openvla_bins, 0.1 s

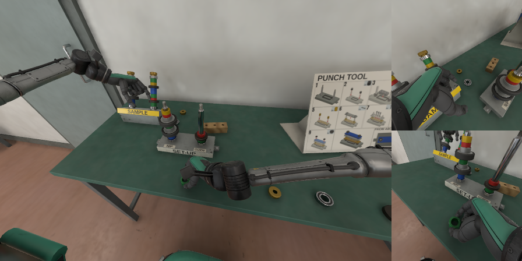R -34 168 451, -46 71 53, -16 -66 73, 15, tips 15 25 124, 15 66 125, 7 44 72, -10 41 64, -22 39 58. L -237 -133 567, 45 81 37, -55 58 -60, 46, tips 15 -5 124, 15 -88 126, 6 -44 74, -10 -40 66, -22 -39 60. Base. Head 13 33. Camera 445, -4 -74 -67

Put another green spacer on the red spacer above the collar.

130 119 123 128 129 129 1 128 128 128 128 128 128 128 128 127 128 128 127 128 128 128 128 128 128 128 128 128 123 128 128 128 128 128 128 128 128 128 128 128 128 128 128 128 128 128 128 128 128
